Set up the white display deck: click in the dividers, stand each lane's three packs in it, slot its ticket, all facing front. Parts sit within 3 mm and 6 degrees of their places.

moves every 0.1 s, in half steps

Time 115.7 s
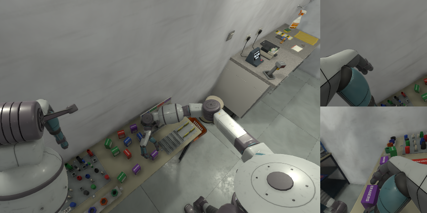C554 R508783351552567447429499429063t521515653i534599655m509599655e602714401 L419629314500600500563500422119t521514652i530370654m506370654e440666228

hold
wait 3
R500492500
R500476500
R500462500e505474508
R500456500e505470508
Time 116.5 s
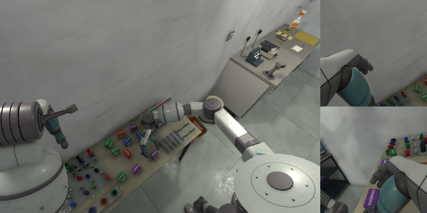C554 R508777351552567447429499429063t521516653i534599655m509600654e603711402 L419629314500600500563500422119t521514652i530370654m506370654e440666228

R500456500e505474508
R500460500
R500470500
hold
hold
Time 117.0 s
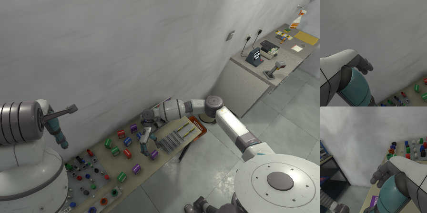C554 R508770351552567447429499429063t521516653i534599654m509600654e604707403 L419629314500600500563500422119t521514652i530370654m506370654e440666228

R500500500
hold
R500498500502500504500t500501500m500499500
R503498499507500507500
R504498498513500513500
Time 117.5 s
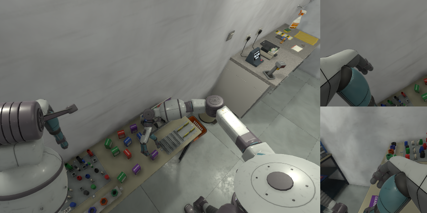C554 R508770351550570449429499429062t521517653i534599655m509599654e605706404 L419629314500600500563500422119t521514652i530370654m506370654e440666228

R505496496517500518500
R506496494519500522500e531468515
R507496493523500524500
R507496493524500525500
R509496494524500525500
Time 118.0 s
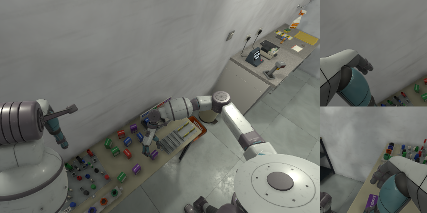C554 R509770350535586463430498429062t521517653i534599655m509599654e613699407 L419629314500600500563500422119t521514652i530370654m506370654e440666228

R509498494524500525500
R509498494523500527500e539468510
R509500494523500527500
R509498494525500528500
R510502492523498524500
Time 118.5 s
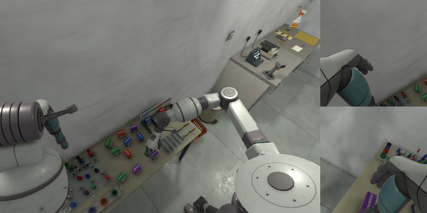C554 R511770349511598486430498429062t521517653i534599655m509599654e623691410 L419629314500600500563499422119t521514652i530370654m506370654e440666228

R507500493521498523500
R505504496517500518500
R505506496512500515500e515482502
R504506498508500510500
hold
